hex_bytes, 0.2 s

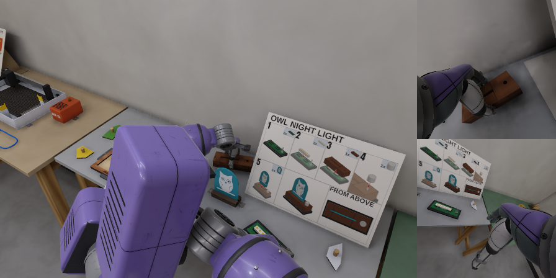R 86 648 372, 0 100 0, 94 0 35, 96, tips 15 -12 123, 21 106 124, 4 106 125, -13 107 122. L 75 868 959, 0 100 0, -26 0 -97, 49, tips 15 -15 124, 24 -79 125, 6 -79 125, -10 -40 63. Base. Camera 892, -2 62 78, 100 2 0

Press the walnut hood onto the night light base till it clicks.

800800800800800800000800800800800800800800800800800800800800800800800800800A438007F07F17F281A7F28008267F18007FF7D8800800800
